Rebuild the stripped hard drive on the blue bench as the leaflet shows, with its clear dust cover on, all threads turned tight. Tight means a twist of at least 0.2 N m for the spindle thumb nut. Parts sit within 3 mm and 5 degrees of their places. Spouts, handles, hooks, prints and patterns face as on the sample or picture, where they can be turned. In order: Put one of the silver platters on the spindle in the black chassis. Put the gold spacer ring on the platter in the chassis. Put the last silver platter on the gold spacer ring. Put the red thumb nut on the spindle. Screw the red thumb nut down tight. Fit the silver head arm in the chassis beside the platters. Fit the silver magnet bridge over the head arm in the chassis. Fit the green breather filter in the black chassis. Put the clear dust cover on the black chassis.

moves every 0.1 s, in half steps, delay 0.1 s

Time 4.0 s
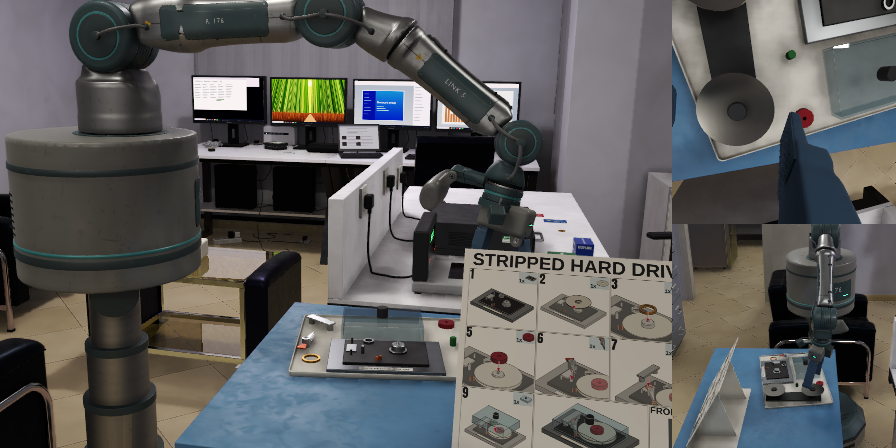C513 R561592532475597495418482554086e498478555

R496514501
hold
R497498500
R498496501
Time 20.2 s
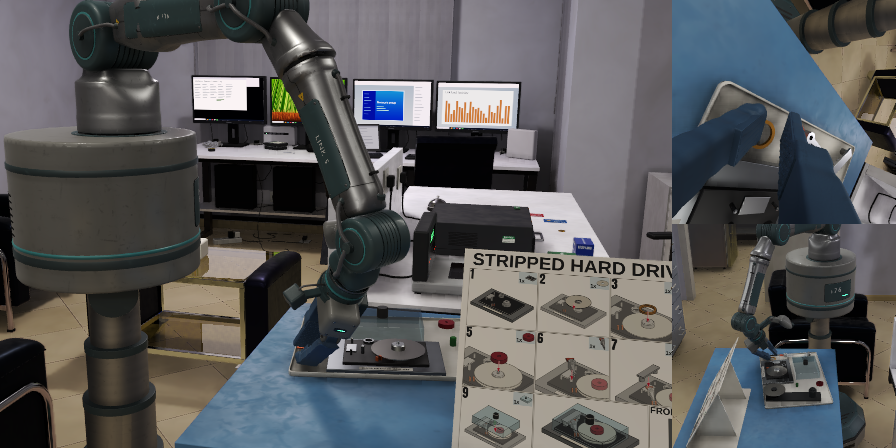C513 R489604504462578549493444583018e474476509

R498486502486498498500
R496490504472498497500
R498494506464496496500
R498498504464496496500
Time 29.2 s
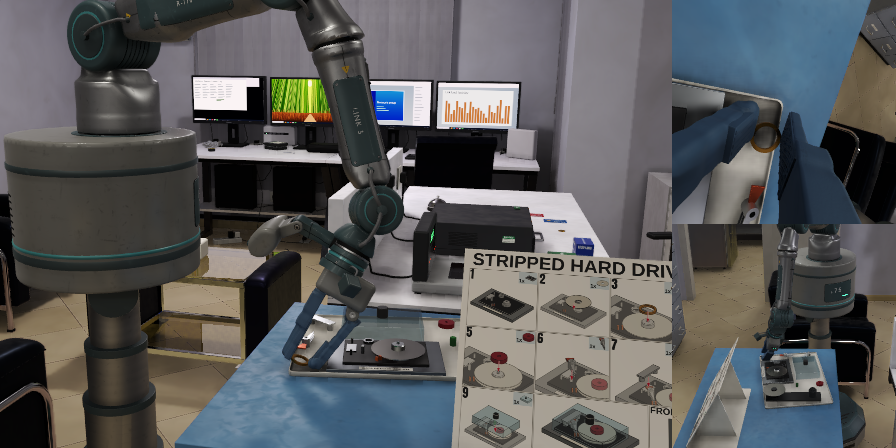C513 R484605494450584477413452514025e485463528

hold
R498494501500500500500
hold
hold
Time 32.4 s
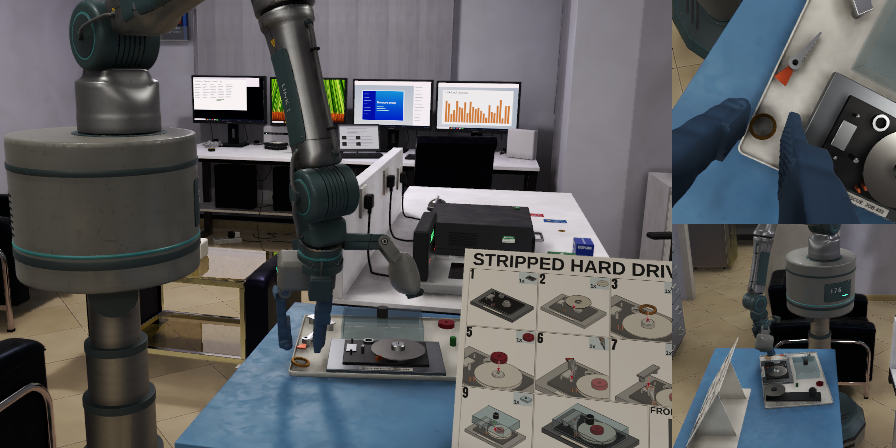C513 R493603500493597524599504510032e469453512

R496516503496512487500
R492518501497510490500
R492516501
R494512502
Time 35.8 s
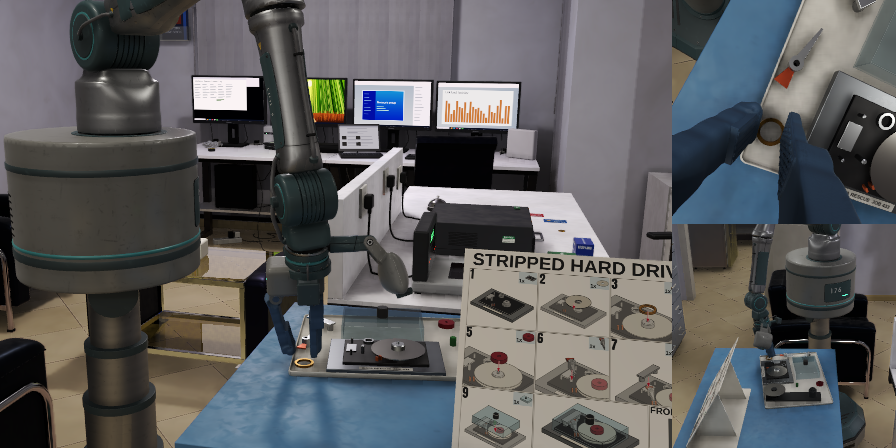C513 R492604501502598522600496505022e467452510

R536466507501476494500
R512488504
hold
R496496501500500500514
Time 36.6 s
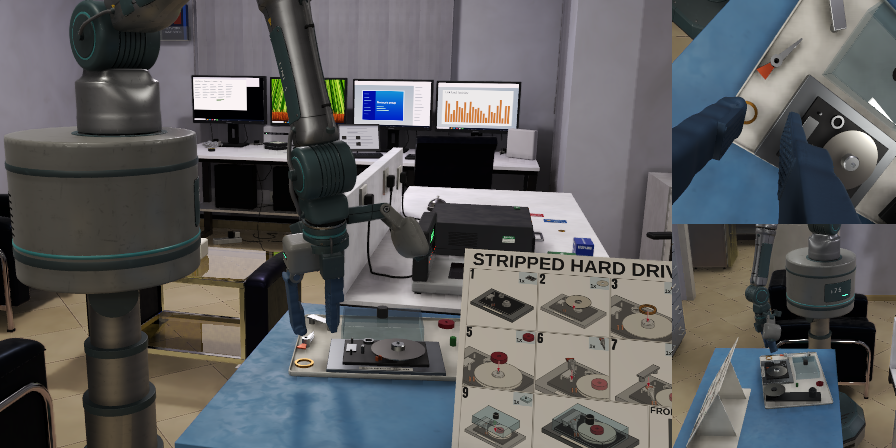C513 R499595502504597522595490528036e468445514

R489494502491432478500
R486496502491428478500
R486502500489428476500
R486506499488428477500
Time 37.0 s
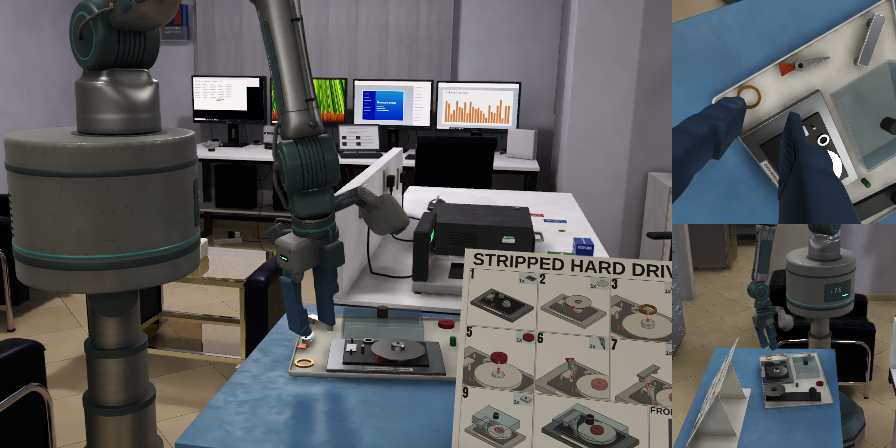C513 R497594502510598519569480569036e466442514

R484520498485430478500
R484536499486434481496
R486540499489444483500
R488532498491460488500
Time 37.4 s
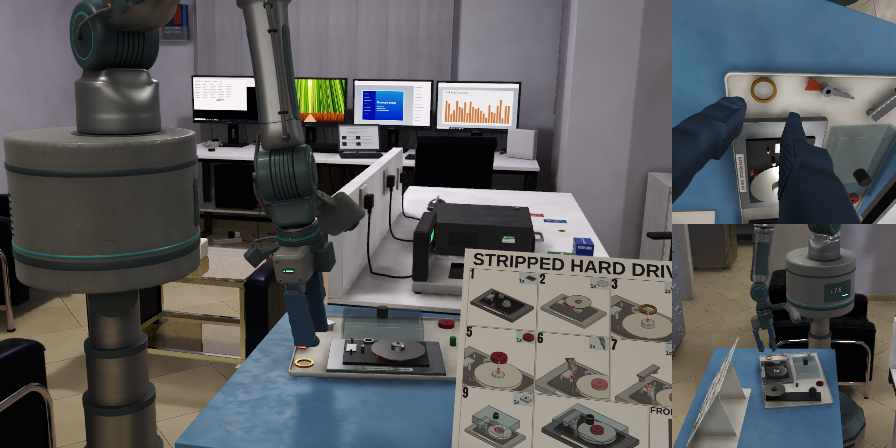C513 R494598502517597516522480595036e464445511

R492518500494476493500
hold
R498498502498498498500
hold
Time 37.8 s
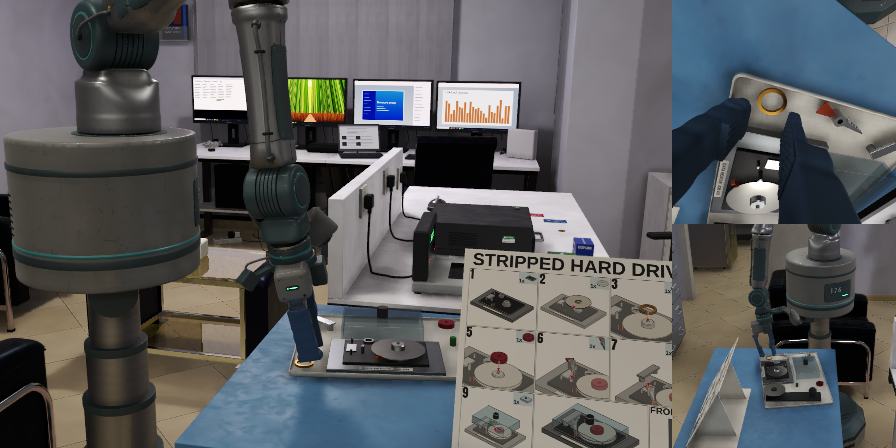C513 R493603501519597515502484599032e464449509

hold
hold
R497506505500502500500
R499514508500504500500
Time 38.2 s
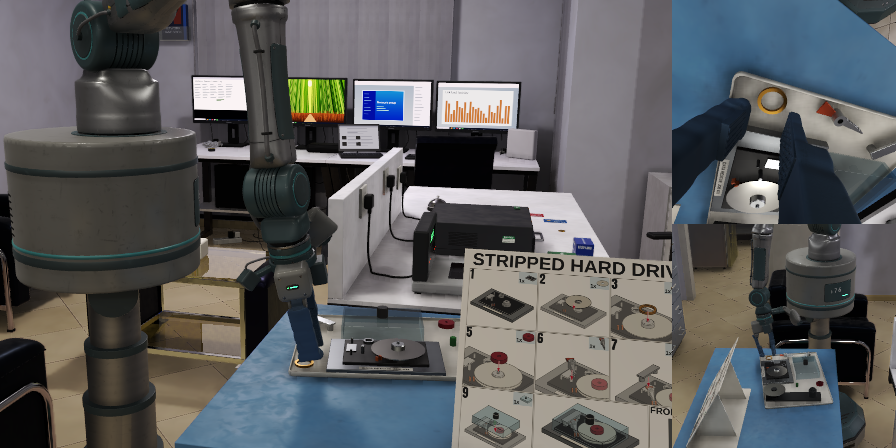C513 R493603501520597515501484599032e464449509

R499516508
R499510504
R498508500502500500500
R498510500504500499500
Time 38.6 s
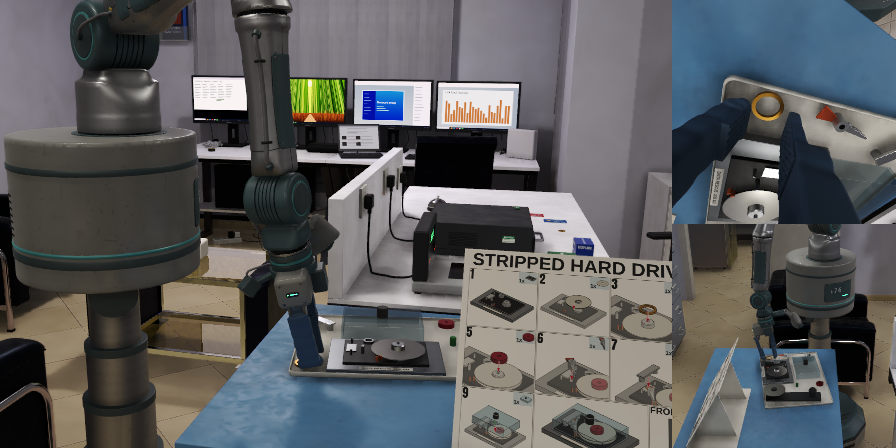C513 R493607502520597515503484599032e466452508

hold
R497504505502500498494
R498506502
R498508500
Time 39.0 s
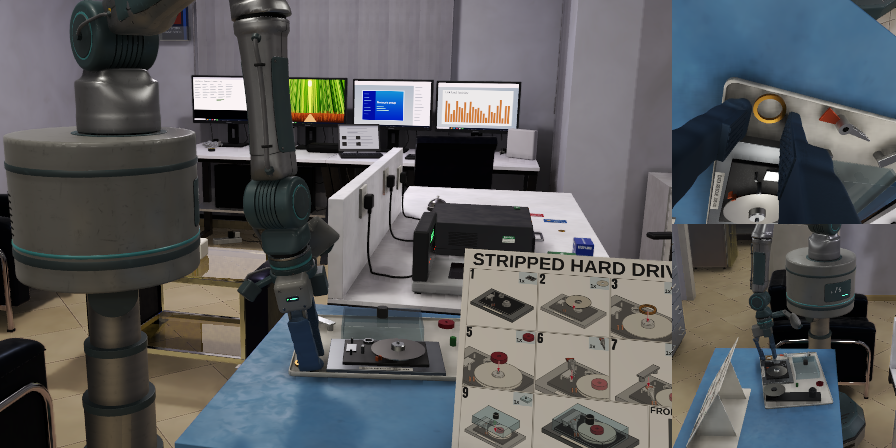C513 R494607502520597516503483599031e465453508

hold
R498506500500500500500
hold
hold
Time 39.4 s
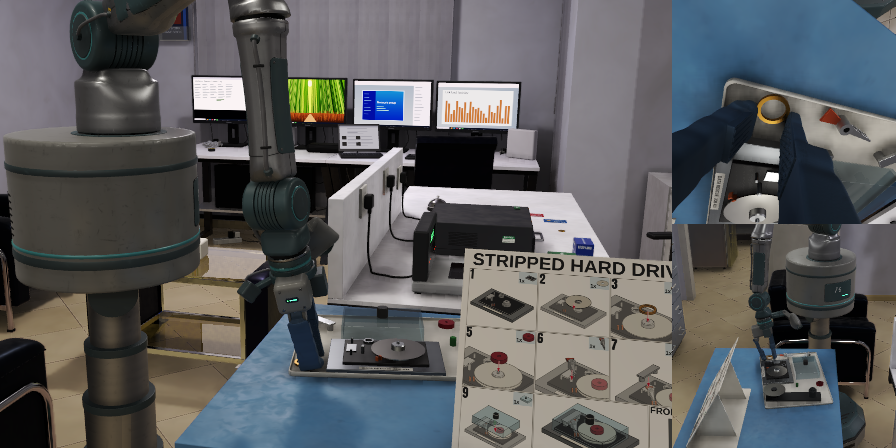C513 R494608502520597516503483598026e465454507

R496504503
R496500503
R496498503
R496496503500500500500
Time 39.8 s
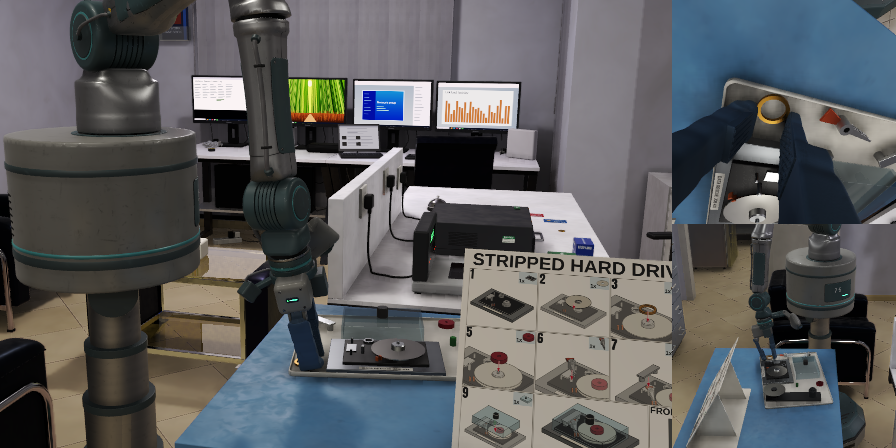C513 R494608502520597516503483598026e465454508

R496490503
R496488503
hold
hold
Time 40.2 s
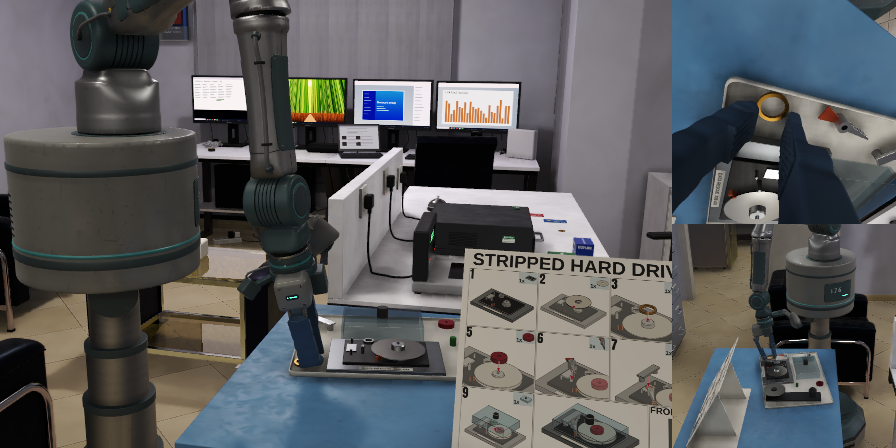C513 R493607502520597516503483598025e465452508

R498496500
hold
hold
R497494507500496490507
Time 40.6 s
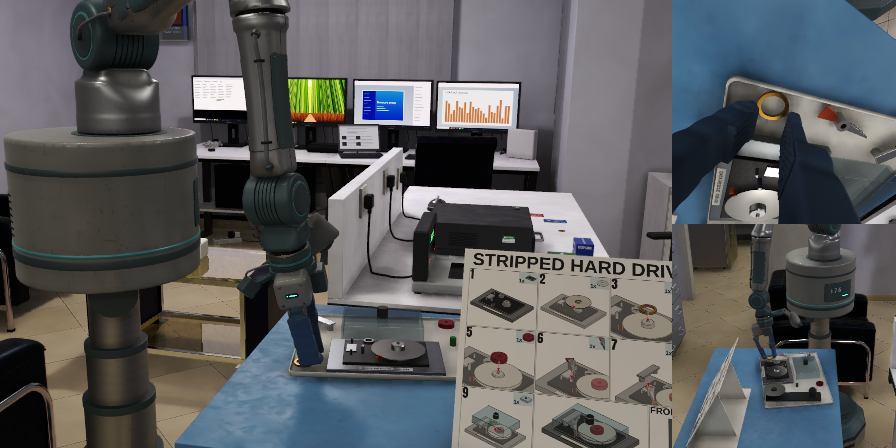C513 R493606501520597516503483598025e465452508

R497492509501492482500
R497496505500494486500
R496504503
R498510502502500500500
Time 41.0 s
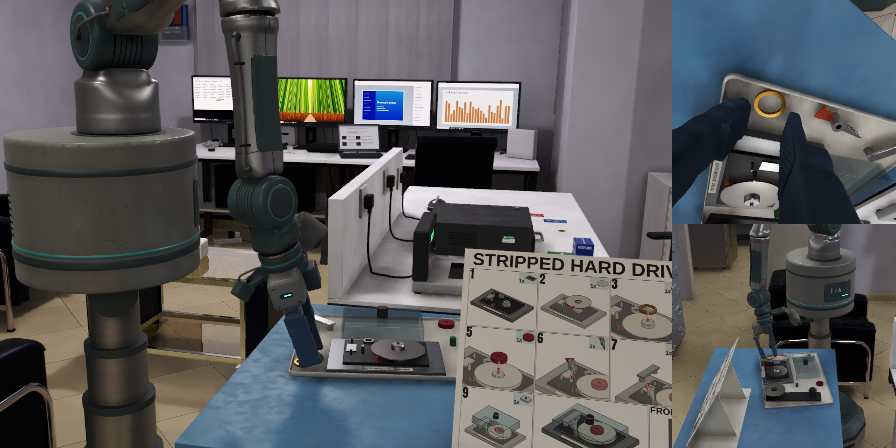C513 R493606502528595517498483598032e463452506

R498512502504500499500
hold
R497506505502500500491
R498508502
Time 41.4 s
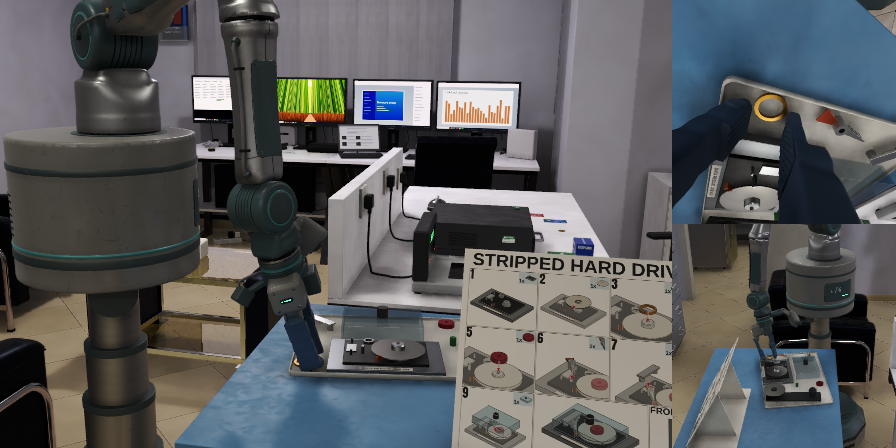C513 R494607502528594518498482598031e463454505

R498510502
R498508502
hold
R498508502502500500497
hold
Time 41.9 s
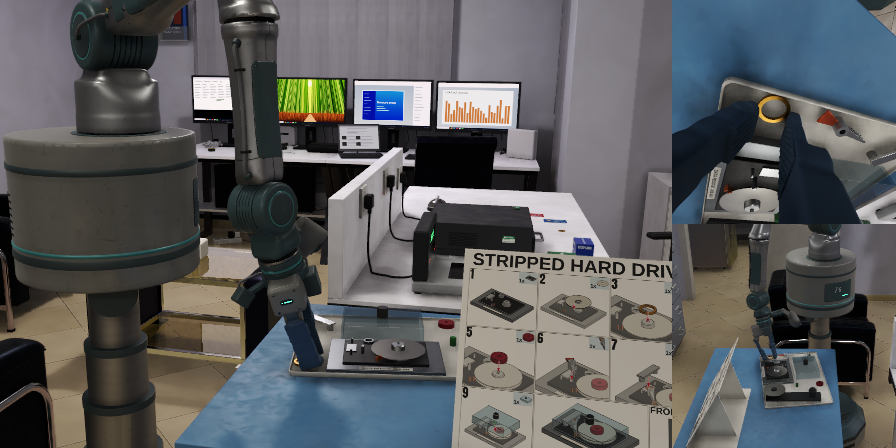C513 R493607502528594519498481598025e463454505

hold
R501506504514496498500
R501502506526490500500
R499502506531480502500
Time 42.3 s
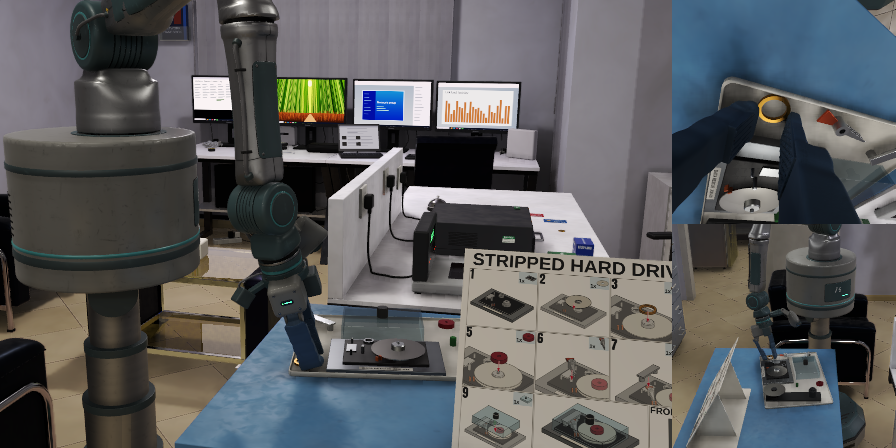C513 R494607502528594522497478598025e462455504

R498502509530472503500
R494504510528464504500
R490504510526456504500
R488506513521448504500
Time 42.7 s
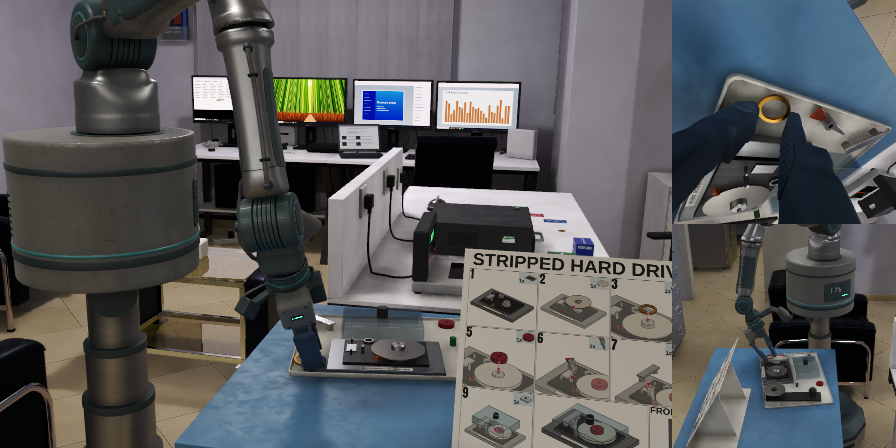C513 R493605502518588544481459589025e460461500

R488508514515444504500
R489508515510442501500
R490510514506440500500
R492510515506440499500
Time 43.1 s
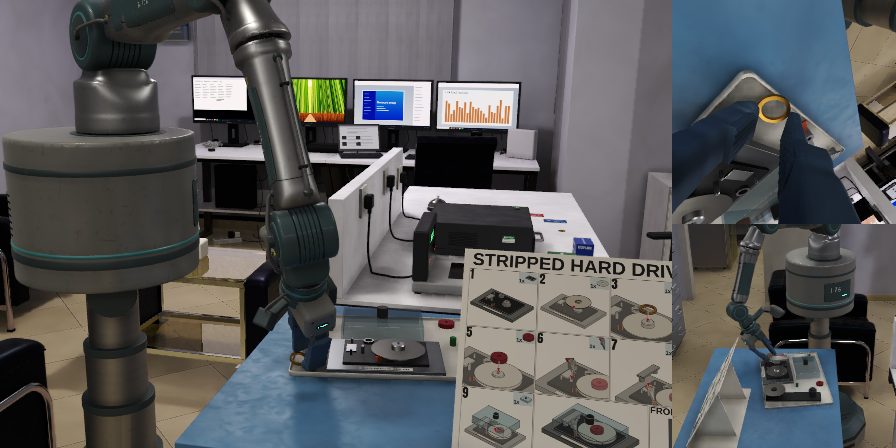C513 R489605503495584555452450572025e464467502

R493510515506440499500
R493512515505440497500
R494512515505446498500
R496512514505466499500
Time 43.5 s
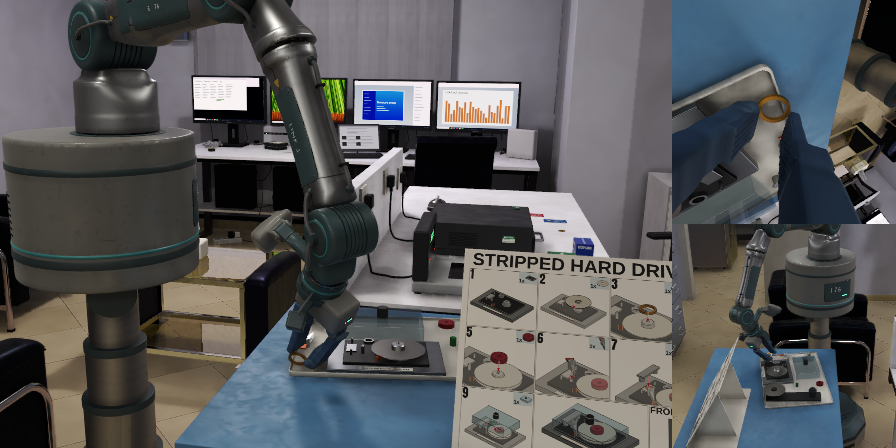C513 R487605502474584548428450547025e470470507

R500512514507484500500
R499510514
hold
R499510512504496501504
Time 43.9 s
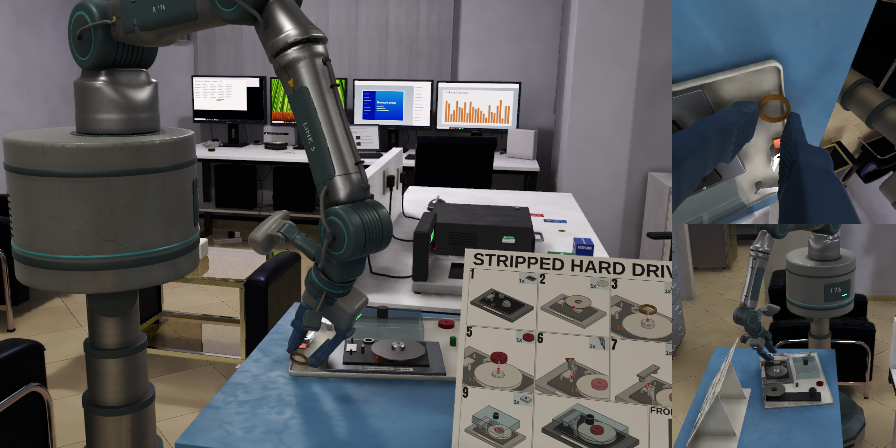C513 R487605503467584544421450536025e472470509

R497506508503498500500
R496500505502500501500
R496494502502500501500
R498490499502500501506
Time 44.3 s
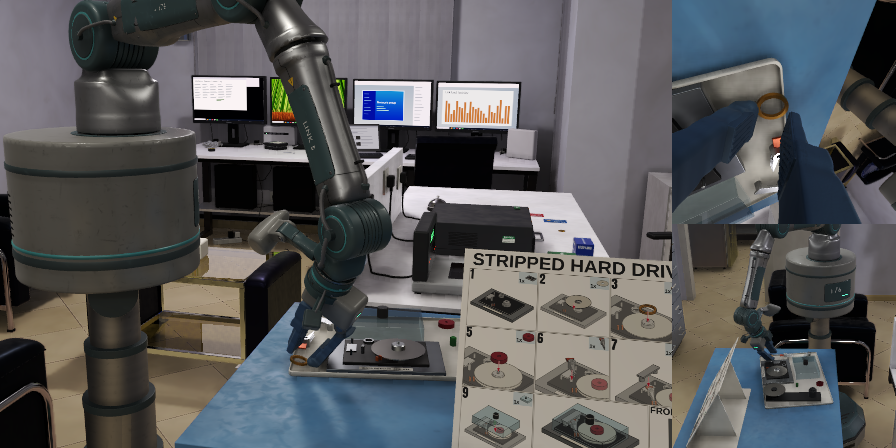C513 R487604503467584544421450537026e472469509

R498484499
R501482498498502499500
R503478500491512498500
R502476501484524501500
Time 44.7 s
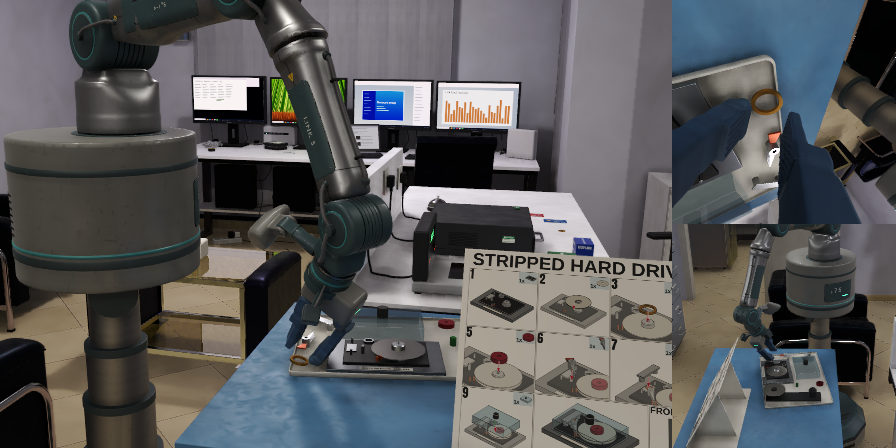C513 R486602503467584544422450537032e472467509

R503484502474544501500
R508496503467562499500
R511500502465570496500
R511500501470572494500
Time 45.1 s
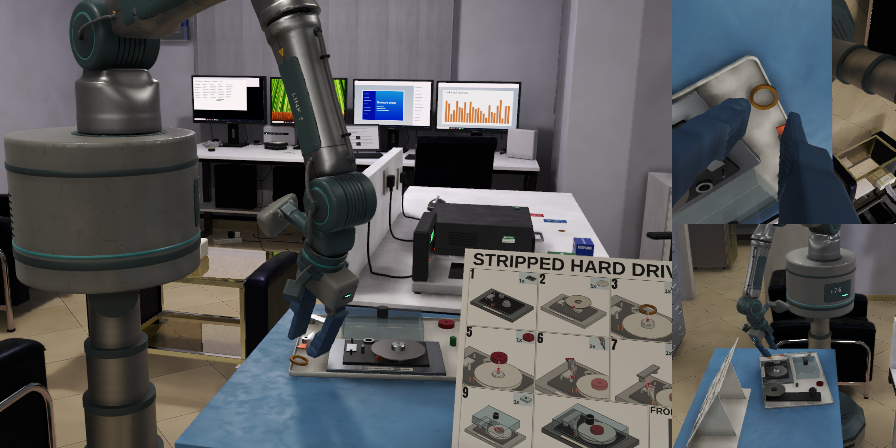C513 R488600503479591536439459568032e470457510

R511504498473574492500
R511510497478572490500
R508514497483558489500
R504516500490538492500
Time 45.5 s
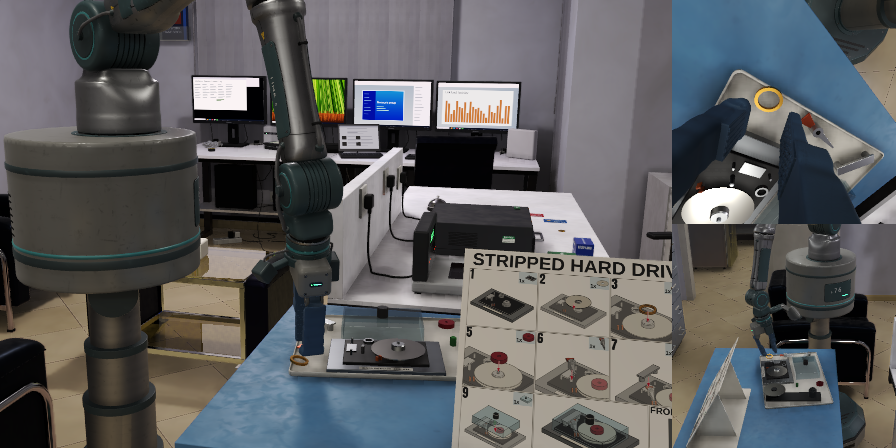C513 R491601503500598522484479596032e468450512

R502510500496518496500
hold
R498496502500500498500
R498496502
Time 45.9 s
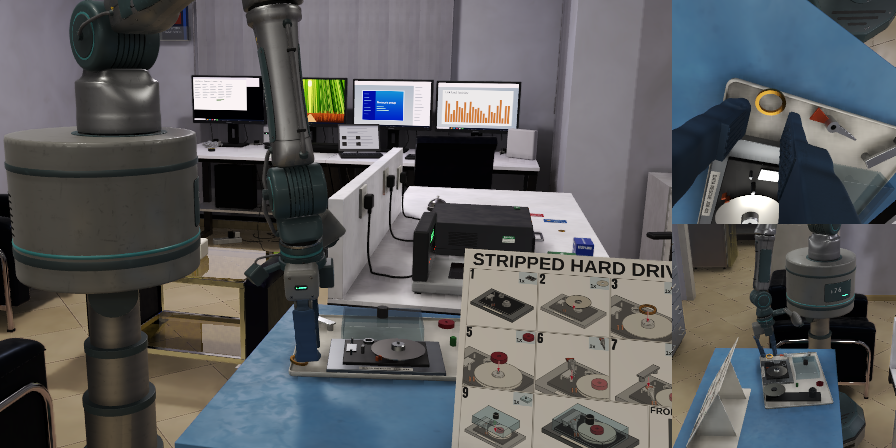C513 R492604502506598516501483599032e468450511

hold
hold
hold
R498506500500510500500
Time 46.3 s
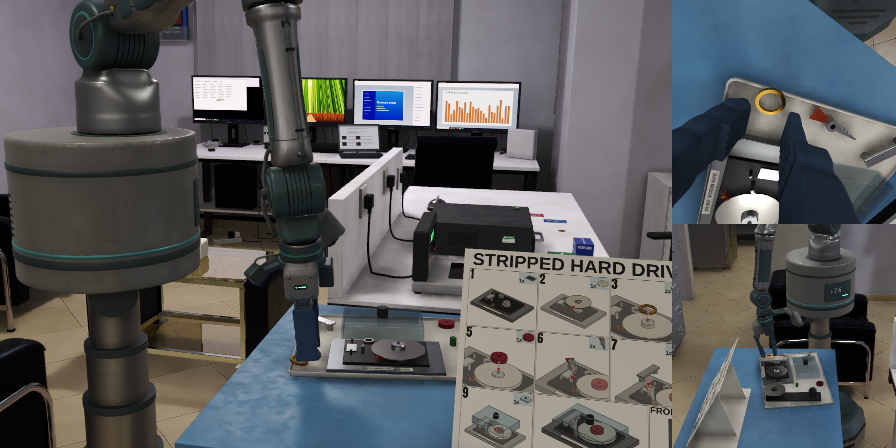C513 R492604502507598516501483599032e467450511

R498512500498518500500
R498514500498514500500
R498510502
R498508502
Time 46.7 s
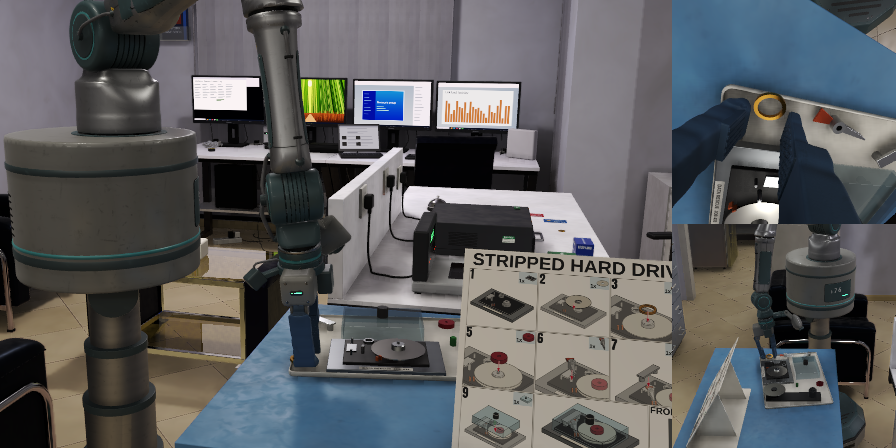C513 R492607502508599515510484598032e468452511

R498506500
R498504500
hold
R498502500
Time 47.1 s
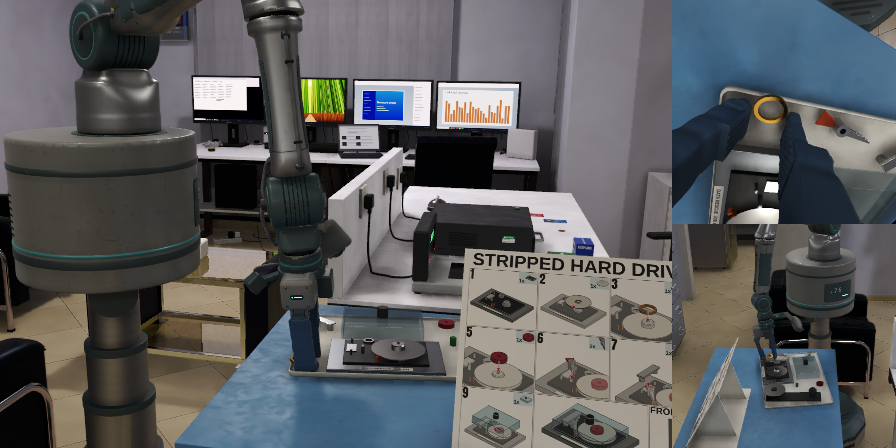C513 R492608502508599515510484598032e468453511

hold
hold
hold
R498500500502500498493
hold
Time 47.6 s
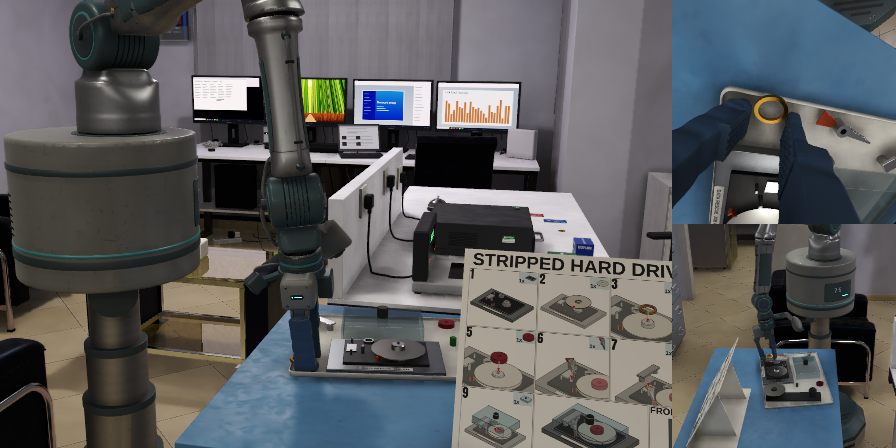C513 R492608502508599514510485598031e468453511

hold
hold
hold
R496500503500500500496
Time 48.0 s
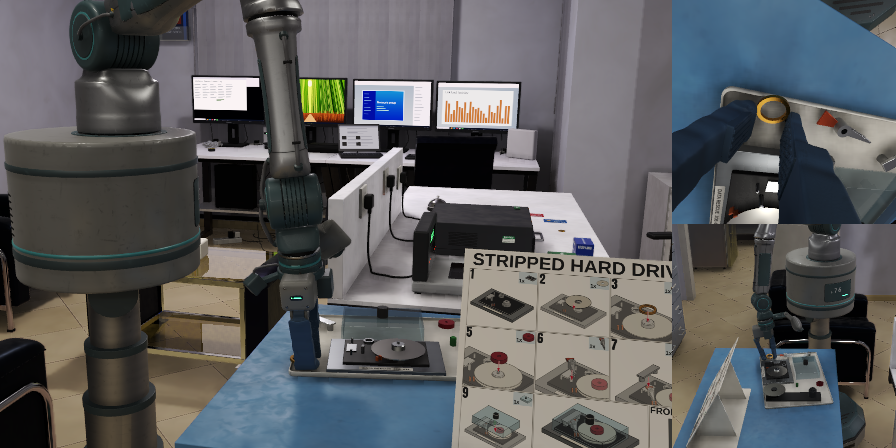C513 R492608502509598515510484598027e468453510

hold
hold
R496498503
R498494502
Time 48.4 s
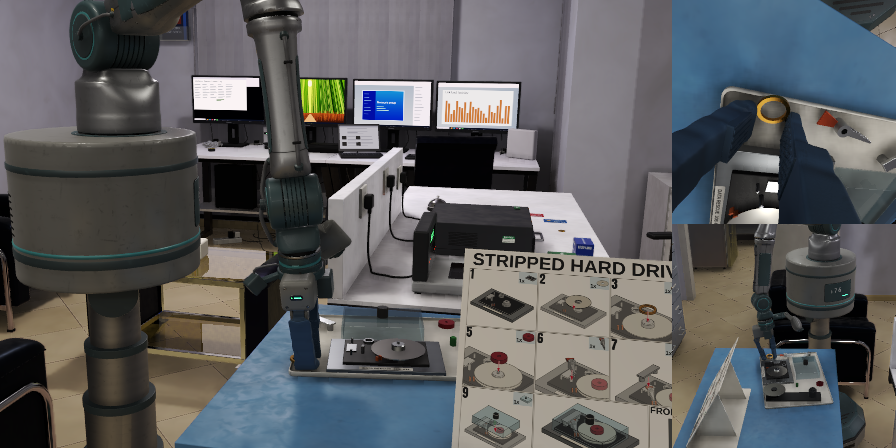C513 R492608502508599515510484598027e468453510

R498490500
R496488501
R496488501
hold
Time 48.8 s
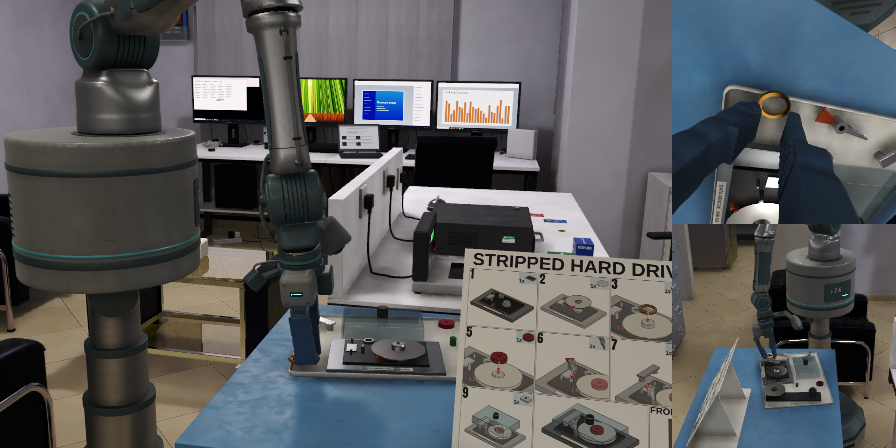C513 R492606502508599515510484598023e468452511

hold
R496498503500498500510
R493496506502488502500
R490496510506480501500
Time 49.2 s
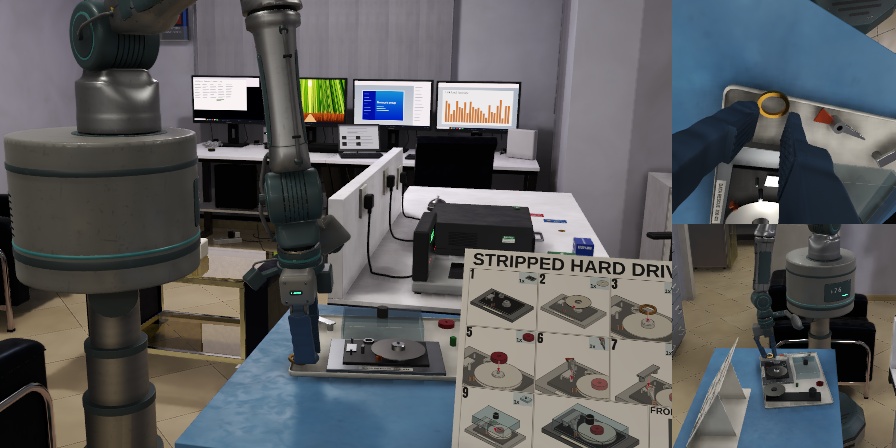C513 R491606502507598516506483598033e468452511

R491500508
R494504503502496500500
R498506500
R498506500
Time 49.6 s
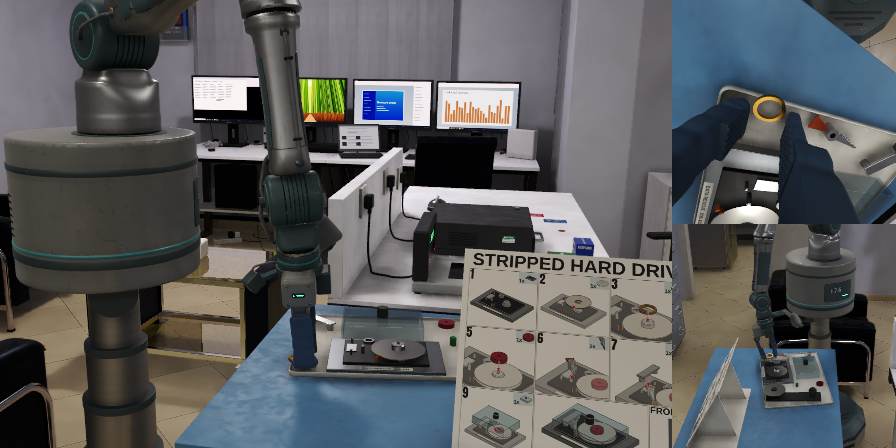C513 R491607503506598519500481598033e467452510

R498504500
hold
R498500500
R498500500500500500493
hold
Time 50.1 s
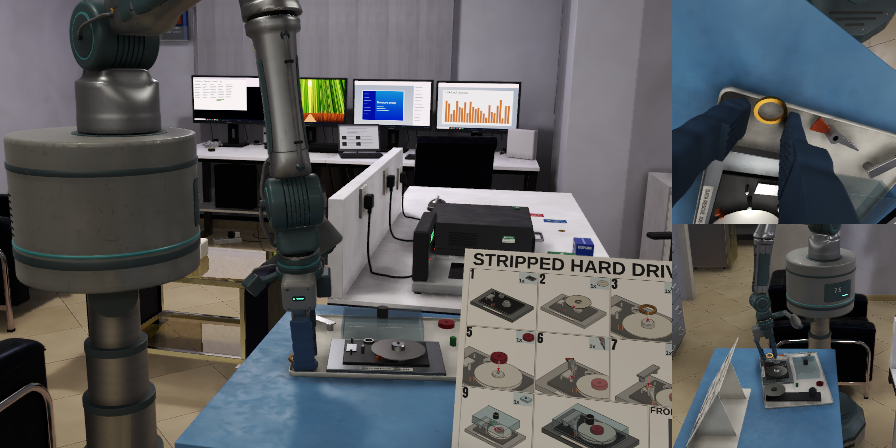C513 R491608503506598519501481598032e468454510

hold
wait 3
R498496500
R498494502
R498492502
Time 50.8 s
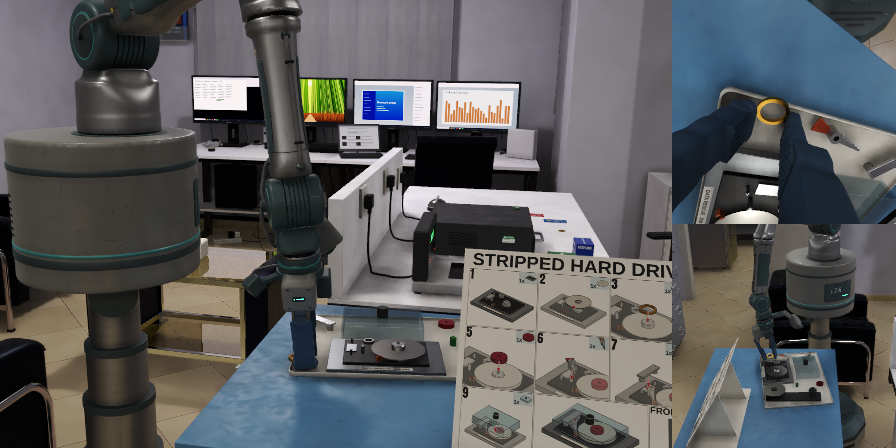C513 R491608503506598519501481598027e468454510

R498492502
hold
hold
hold
R500478500500498500500
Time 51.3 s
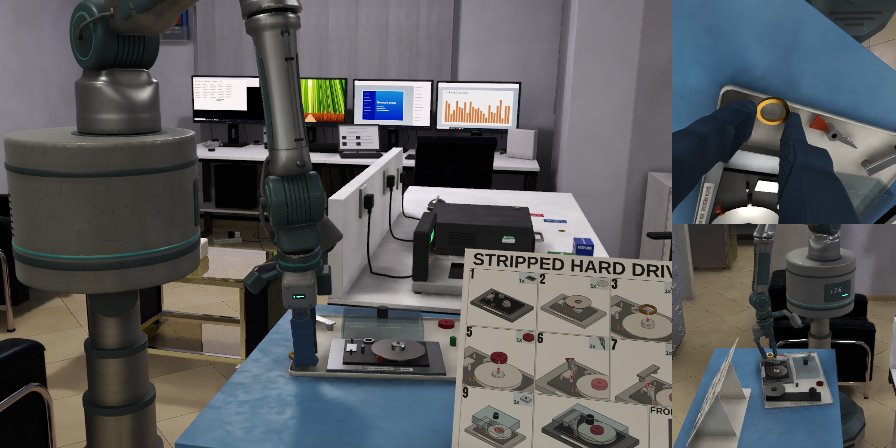C513 R491607503506598519501481598027e468453510

R506458501500494498500
R527448505499482494500
R551452509501466490500
R579468509503452484500
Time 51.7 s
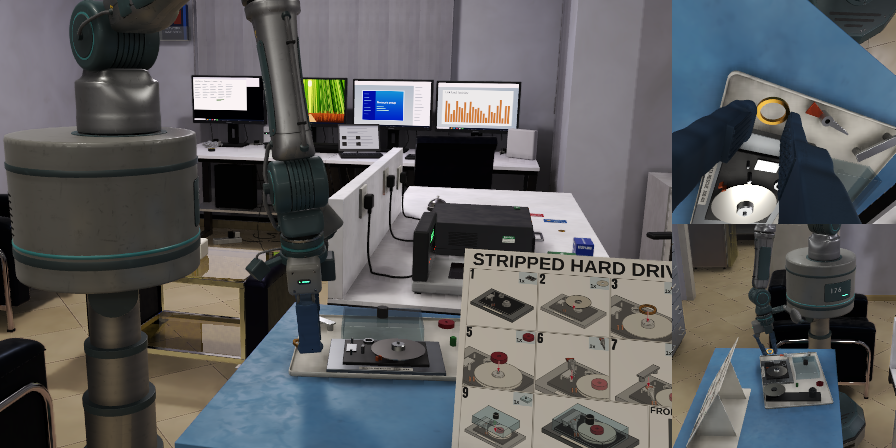C513 R493600503507598519494481598027e467447512

R592486511506442480500
R597496511508438481500
R594496509508438481500
R576500507508450484500
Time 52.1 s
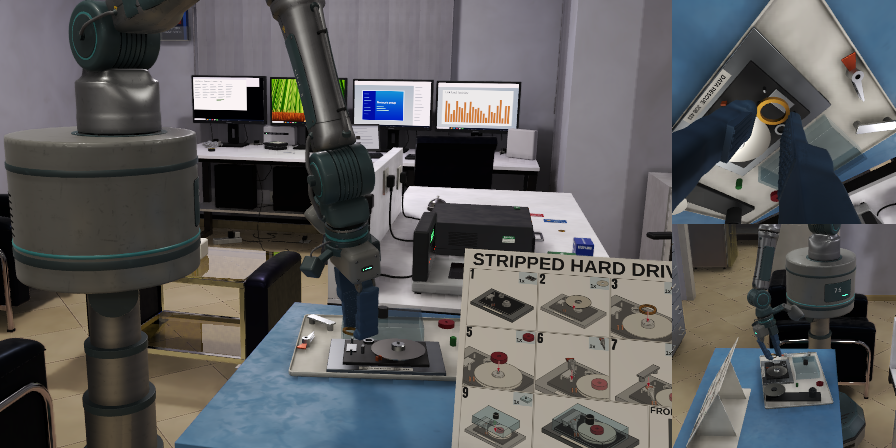C513 R512596505510596526453481586027e472450517

R554506504508464488500
R528508503504480493500
R509508501
hold
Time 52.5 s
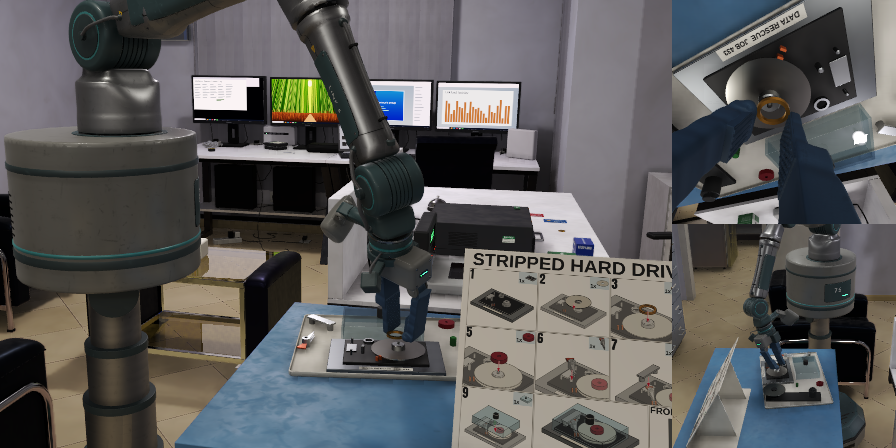C513 R525598506509594534429482568027e477459517

hold
hold
hold
R499504502
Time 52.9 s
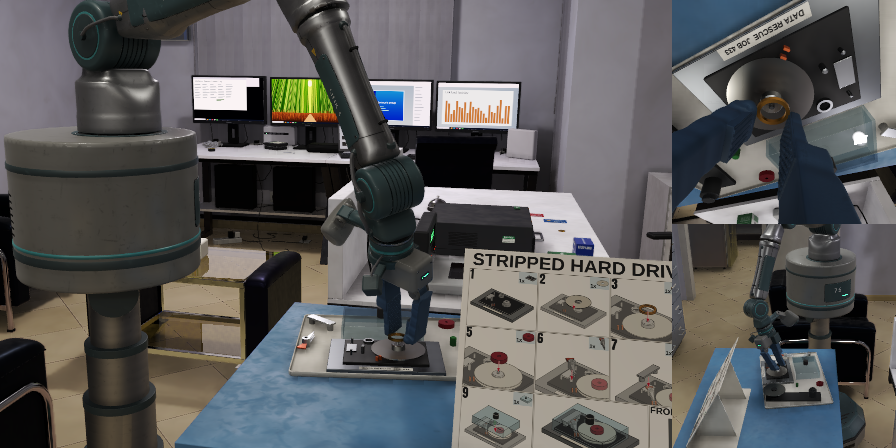C513 R525598506509594534429482568027e477460517

R500510503
R500510503
R499506502
R497506500
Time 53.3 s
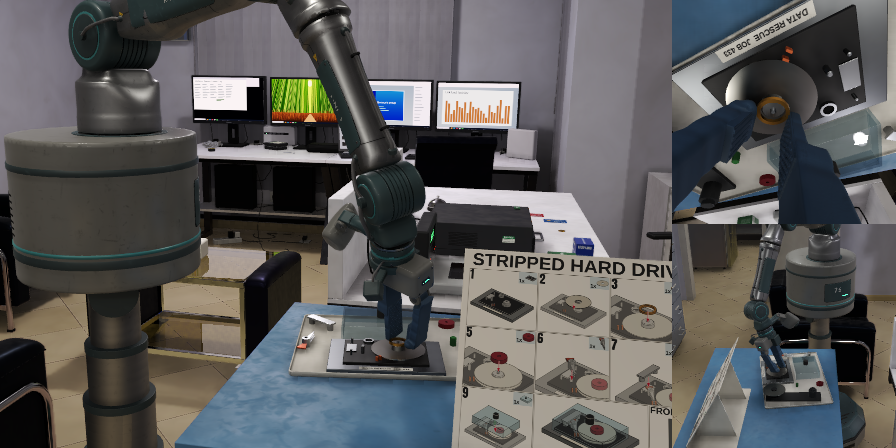C513 R526600506509594534429482568027e477462517

R497506500
hold
hold
hold
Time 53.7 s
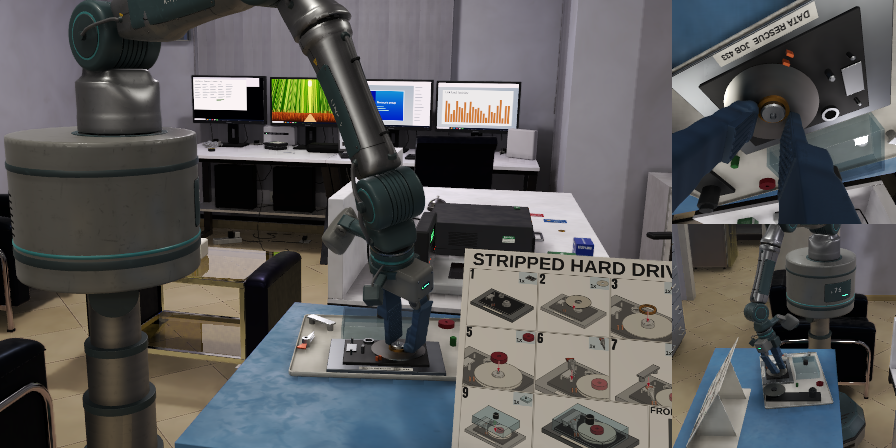C513 R526602506509594534429482568025e478463517

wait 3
R497496500500500500503
R496494502
R496490502500500500507
R498486503
R498482503500500500540
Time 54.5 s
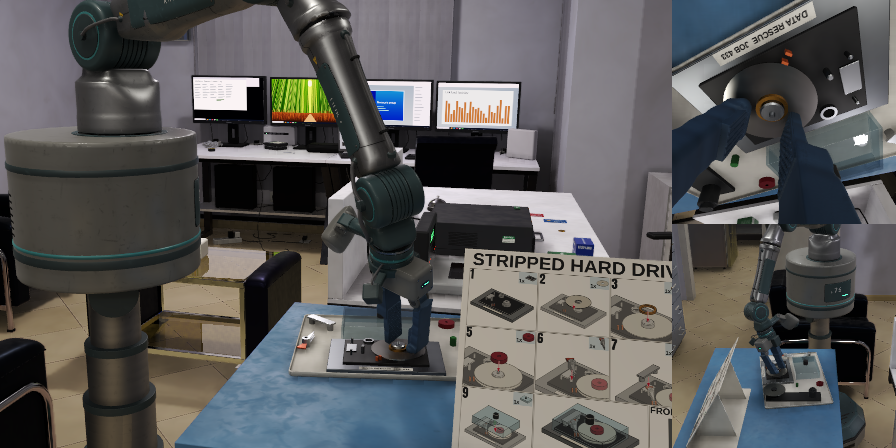C513 R526601506509594534429482568032e478462517

R499470504499498502540
R503460507496492502539
R513464519489476509500
R526478529481458516500
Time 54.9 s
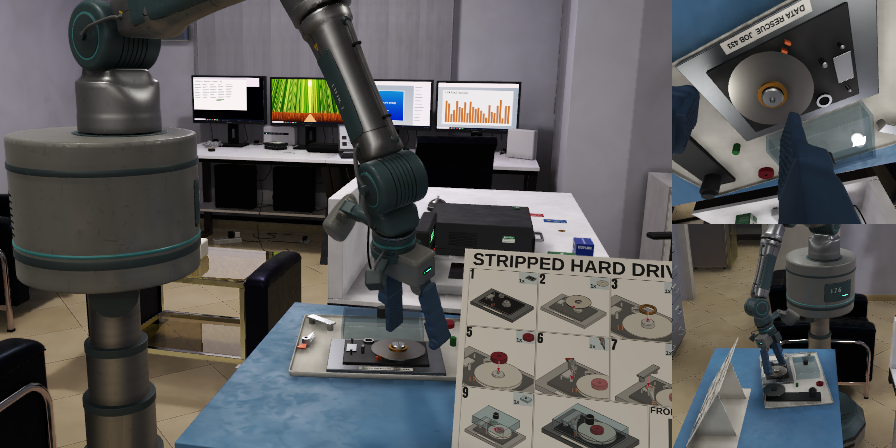C513 R526596506508594533428483567072e477457519

R545490515472444518500
R561498489464438518500
R579500449462436516500
R588504420463440512500
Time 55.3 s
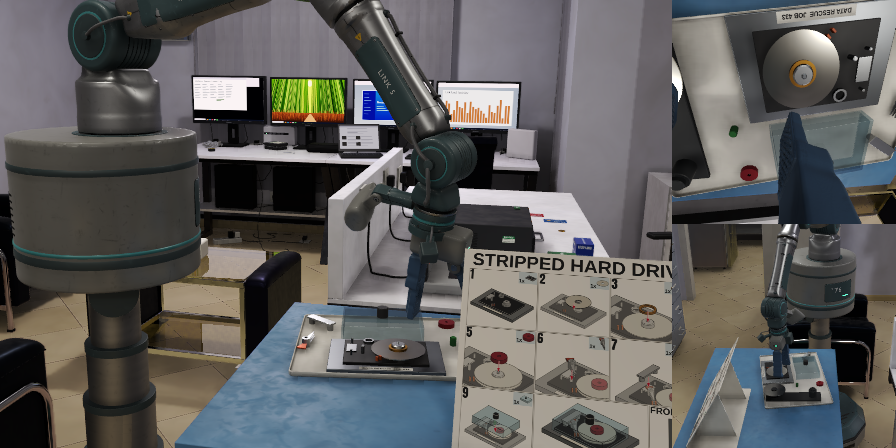C513 R535593509487598513409483539085e486461531

R575508420470452506500
R553510439478468502500
R526504466487484498500
hold
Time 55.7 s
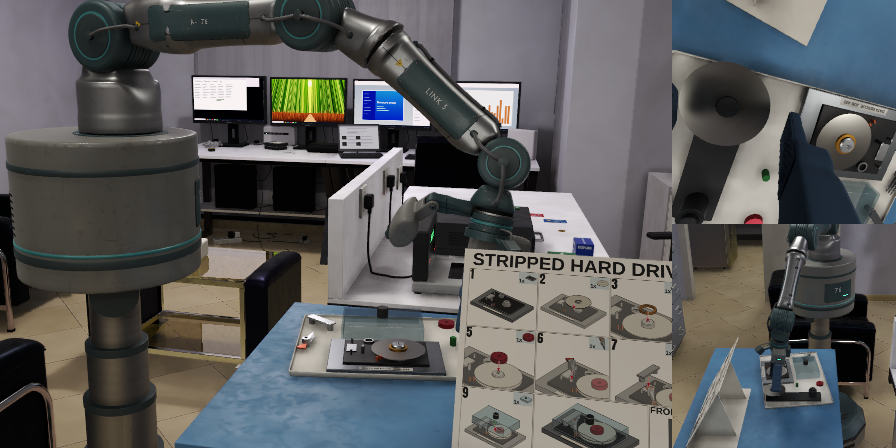C513 R552595493480597486402481508085e492480536

hold
hold
R498508500
R500516500
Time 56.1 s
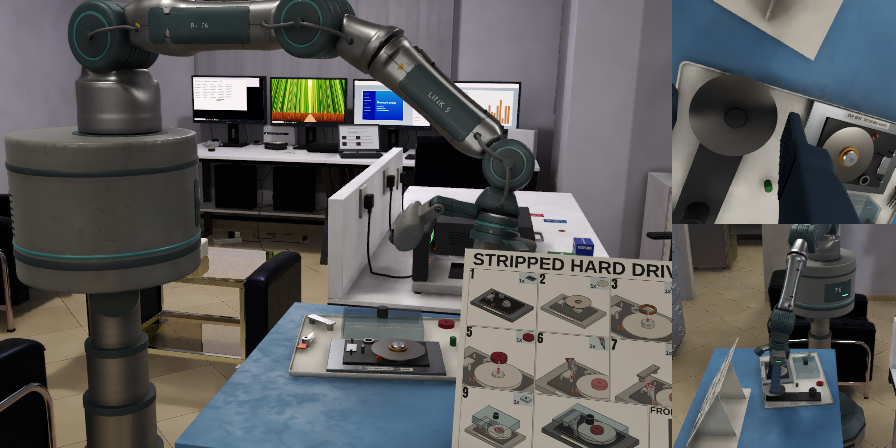C513 R553595492482597484402482506085e492481536

R500518500
R498514502
R496510502
hold
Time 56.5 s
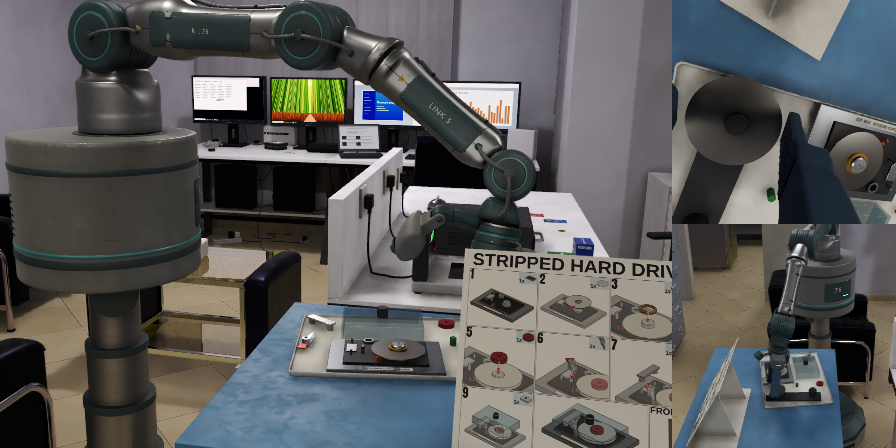C513 R553600491482597484402482506085e492486536

R498502500
R500502500498500500489
hold
hold
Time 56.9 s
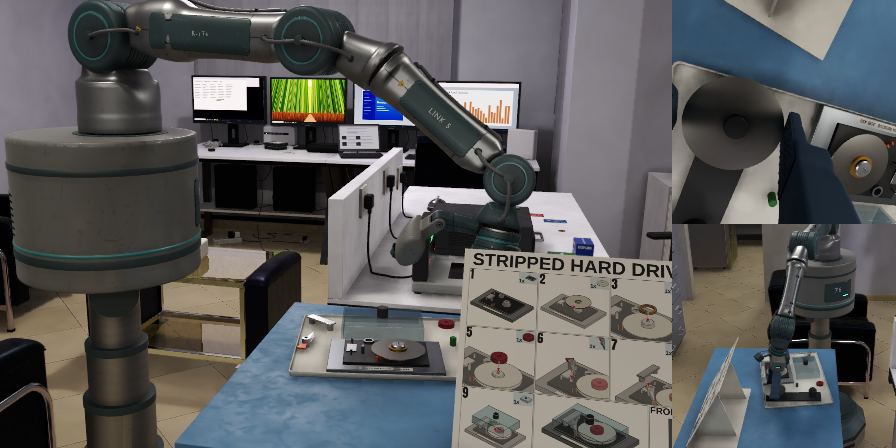C513 R554601491481597484402482506085e492488536

R496496502
hold
R496496502500500498493
hold
